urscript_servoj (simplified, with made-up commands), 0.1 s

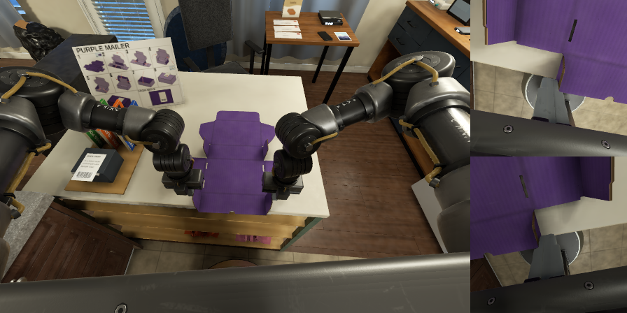R joints 87 21 -116 124 -67 -18 16, 375 -152 76, 0 3 -100, -11 -99 -3, 0. L joints 86 19 -112 116 -68 -14 -1, 406 129 75, 0 -3 -100, -11 -99 3, 0. Torso joints 796. Base. Camera 122 -4 681, 57 -3 -82, -6 -100 0
right: servoj([1.5178, 0.3692, -2.0237, 2.1664, -1.1645, -0.3082, 0.2809])
right: rq_move(255)
left: servoj([1.4982, 0.3281, -1.9626, 2.0307, -1.1910, -0.2488, -0.0163])
left: rq_move(255)
set_torso([0.796])
set_base([0.000, 0.000, 0.0000])

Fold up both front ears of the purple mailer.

right: servoj([1.4868, 0.3839, -1.9882, 2.1541, -1.1064, -0.3369, 0.2331])
right: rq_move(254)
left: servoj([1.4669, 0.3389, -1.9271, 2.0183, -1.1317, -0.2512, -0.0563])
left: rq_move(254)
set_base([0.000, 0.000, 0.0002])
